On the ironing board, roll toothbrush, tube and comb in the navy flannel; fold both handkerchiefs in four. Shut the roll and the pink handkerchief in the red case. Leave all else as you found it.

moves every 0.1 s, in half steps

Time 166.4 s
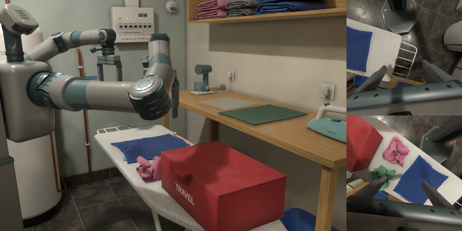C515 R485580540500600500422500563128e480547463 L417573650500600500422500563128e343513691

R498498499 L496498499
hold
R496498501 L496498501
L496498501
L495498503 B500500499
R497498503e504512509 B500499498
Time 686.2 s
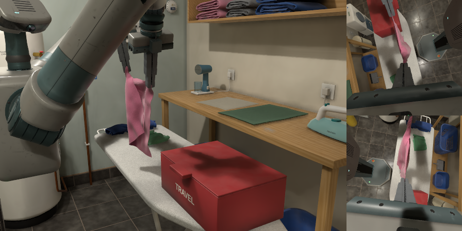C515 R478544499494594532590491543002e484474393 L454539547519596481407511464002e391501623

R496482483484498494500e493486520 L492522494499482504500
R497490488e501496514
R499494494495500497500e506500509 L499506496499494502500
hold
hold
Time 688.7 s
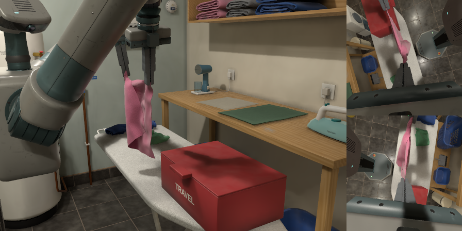C515 R478542497497597525590492544002e483472395 L454542546518597482404513474002e393502623

L498498499510546491500
L498498499510546491500
L498498499510546491500
L498498499508548492500
L498500499508548492500e511514503
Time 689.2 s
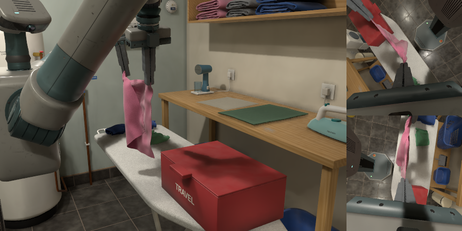C515 R478542497497597525590492544002e483472395 L454542546518597482402520506002e396505624

L498498500508548492500
L498498499510548489500
L498498499510548489500
L500498498510546489500
L500500498508546492500
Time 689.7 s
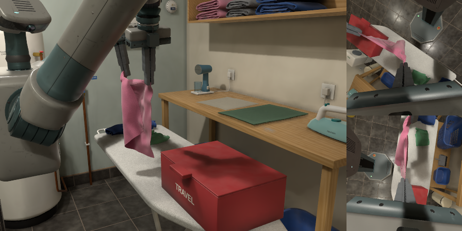C515 R478542497497597525590492544002e483472395 L454542546519597482411525538002e398507624

L498500499508546492500
L498500499508548492500e513514501
L498498499510548491500
L498498499510548491500
L498498499510546491500
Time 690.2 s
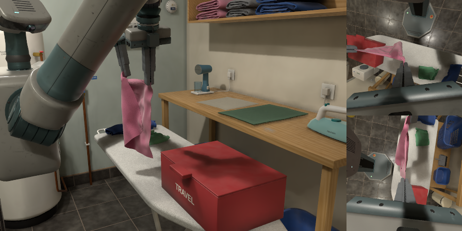C515 R478542497497597525590492544002e483472395 L454542546519597482427526563002e400510625

L498498499510546491500
L498498499510548491500
L498498499508548492500
L498498499508548492500e513516501
L498498499508546492500
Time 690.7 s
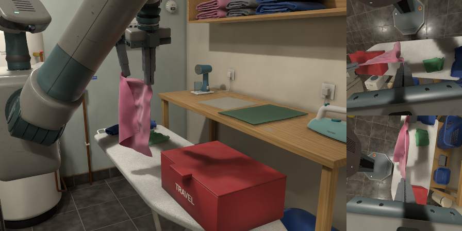C515 R478542497497597525590492544002e483472395 L454542546519597482456525586002e403513625

L498500499510546491500
L498500499510548491500
L498498499510548491500
L498498499510548491500
L498498499508546492500e512514499
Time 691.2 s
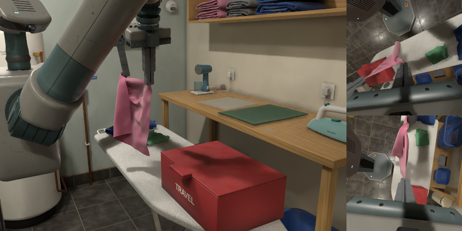C515 R478542497497597525590492544002e483472395 L454542546518597482487521597002e406516624

L498498499508548492500
L496498501508548492500
L496498499510548491500
L498498499510546491500e502504501
L498500499510546491500e494494501
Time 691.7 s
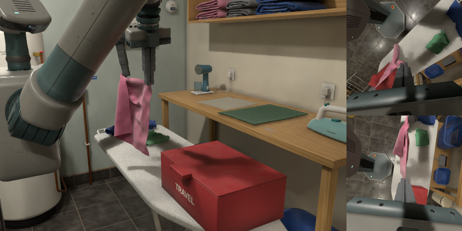C515 R478542497497597526589492544002e483472395 L454542546518597481517516597002e408518624

L498498500510546491500
L496498501510548491500
L498498500508548492500e508512500
L498500499508548492500
L498500500508548492500
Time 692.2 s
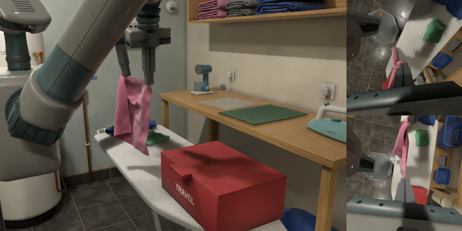C515 R478542497496597526589492544002e483472395 L454542546518597481551507586002e408519624

L496498499510546491500
L496498501510546491500
L496498501510544491500
L496498501509540494500
L496500501507532496500e508506498
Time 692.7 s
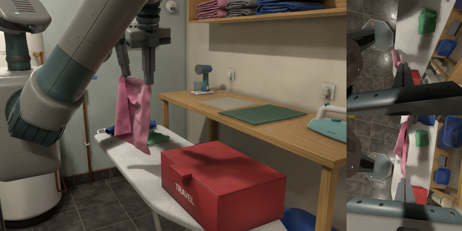C515 R478542497496597526589492544002e483472395 L454542546518596481574499567002e411522624

L496500501505522497500
L497498503505514497500
hold
hold
hold
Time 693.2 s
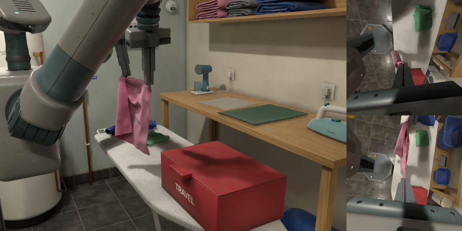C515 R478542498496596526589492544002e483472395 L454542546519596481581496559002e411522624

hold
hold
hold
hold
hold
L496500501498500500500
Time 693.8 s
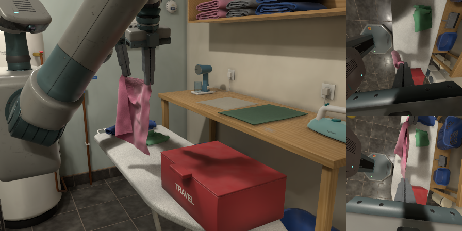C515 R478542498496596526589492544002e483472395 L454542546519596481581496559002e411522624

L496500499493502498500
L498500499488502495500
L498498499483504490500
L499498496476506487500
L499498494472506484500
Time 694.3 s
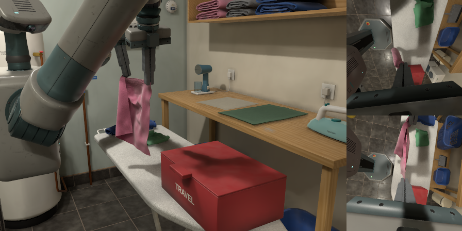C515 R478542497496596526589492544002e483472395 L454542545522594474582497557002e408527627

L501498494467506483500
L501498494467506481500e468586528
L501498494467506481500e488608519
Re503500503 L501498494467506481500e508630508
L501500496467506481500e523644494
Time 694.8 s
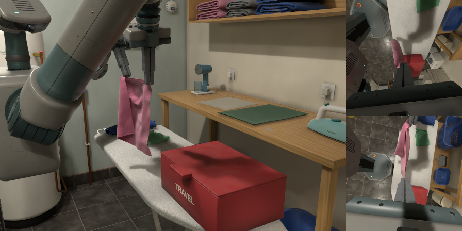C515 R478542497497597526589492544002e483472395 L455542544531583453584499554002e403544632

L499500496467506481500e529652485
R500498498 L498498499467506481500e540656470
L496498499467506481500e547656456
L496498501467506481500e557656439
L497500503467506481500e562652423
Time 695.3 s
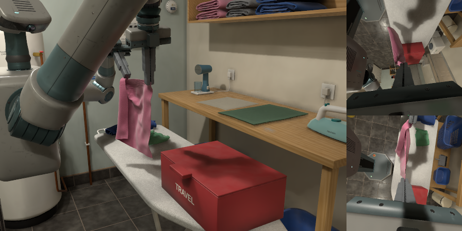C515 R478542497497597525590492544002e483472395 L455542544540563433586499551002e411573626

L497500503469506483500e564636415
L497500505473506484500e561614413
L497500503479504489500e554584423
L496500501486502491500e541560441
L496500501491502496500
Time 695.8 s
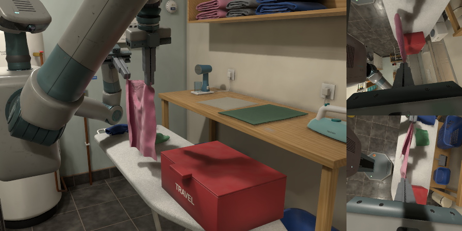C515 R478542497497597525589492544002e483472395 L455542545543545422588500548002e422595610

hold
hold
L498498499
hold
hold
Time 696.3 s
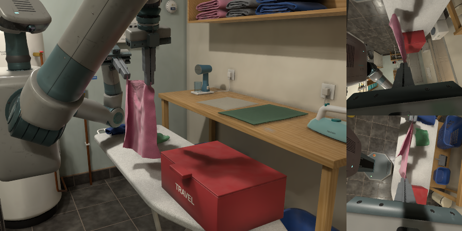C515 R478542497497597525589492544002e483472395 L454542545543543421588500547002e423597608

hold
hold
hold
hold
hold
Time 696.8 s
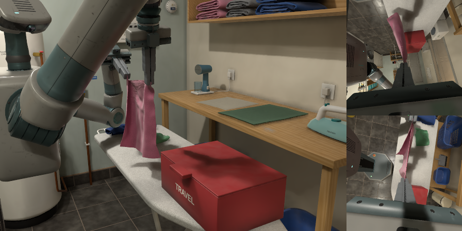C515 R478542497497597525589492544002e483472395 L454542545543543421588500547002e423597608

hold
hold
hold
hold
hold
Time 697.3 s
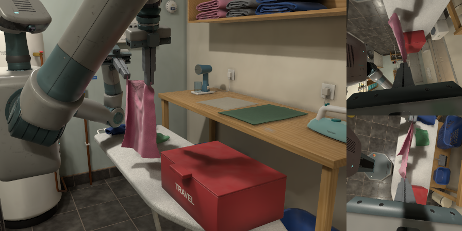C515 R478542497497597525589492544002e483472395 L454542545543543421588500547002e423597608

hold
hold
hold
hold
hold
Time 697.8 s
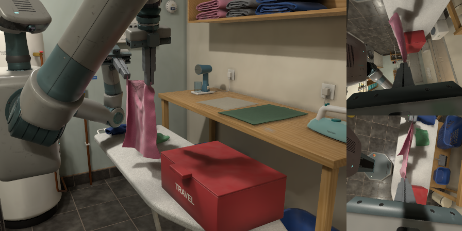C515 R478542497497597525589492544002e483472395 L454542545543543421588500547002e423597608

hold
hold
hold
hold
hold
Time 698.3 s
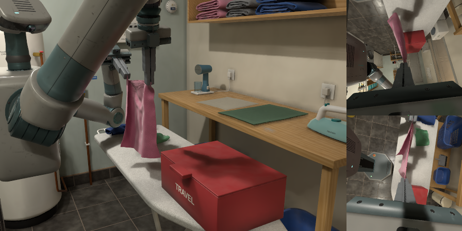C515 R478542497497597525589492544002e483472395 L454542545543543421588500547002e423597608

hold
hold
hold
hold
hold
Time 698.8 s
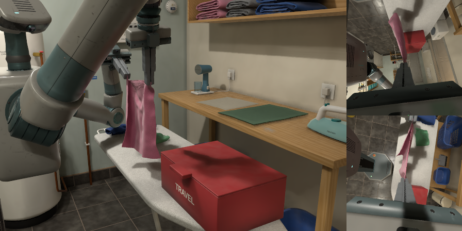C515 R478542497497597525589492544002e483472395 L454542545543543421588500547002e423597608

hold
hold
hold
hold
hold
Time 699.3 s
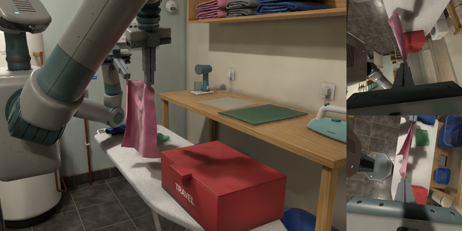C515 R478542497497597525589492544002e483472395 L454542545543543421588500547002e423597608

hold
hold
hold
hold
hold
hold
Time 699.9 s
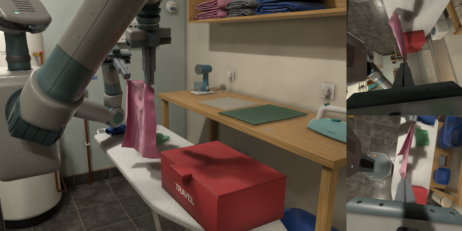C515 R478542497497597525589492544002e483472395 L454542545543543421588500547002e423597608

R499492502 L500502500499498502500
R502484508498500499500 L504506501497496505500e481508509
R504472516 L509512504496494509500e471510515
R506462523496500499500 L514518505495492514500e465510519
R507452531494500499500 L520526507494488518500e468514514
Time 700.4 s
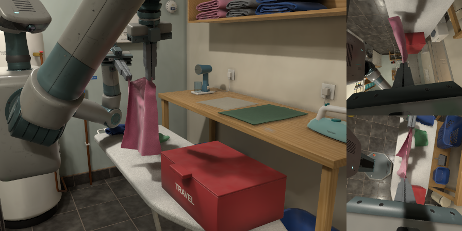C515 R479538500497597524589492544002e482470398 L456544545543544421586506550002e420598610

R509446537491500498500 L526532506491486523500e473520507
R512444542491500498500 L532538505490484527500e465520510
R511444547491498496500 L535542502488484528500e457520517
R512446549491500496500 L538544495486484526500e461526507
R509448547491500496500 L540544488481484525500
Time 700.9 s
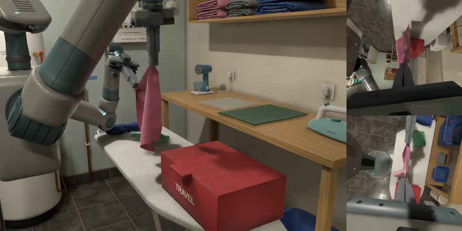C515 R482527509499598517589493545002e480466410 L463553546543546422578525557002e413601613

R507452548491500496500 L544544477479486526500
R507458546491500498500 L546544468479486524500
R506464542491500498500 L545540464480488521500
R506470535493500498500 L539534466484490518500
R502478526495500497500 L530526472487492513500
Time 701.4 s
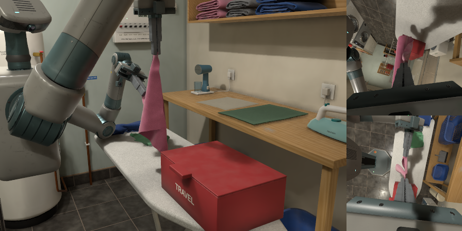C515 R483520518500599511589495545002e477462424 L472560541544542420568543560002e412609608

R500484518 L521524474490496511500
R501502496500500500500 L502500500500500500500
hold
hold
hold
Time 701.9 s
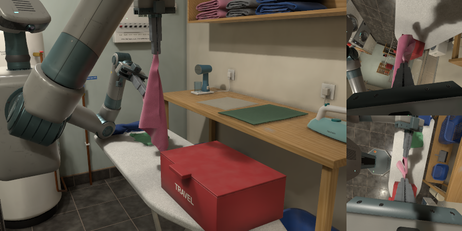C515 R484520518500599511589495545002e477462426 L472560542544542420568542560002e412609608

hold
L497498497500500500500e495498505
L499498496e482490519
Le471482532
Le462474538
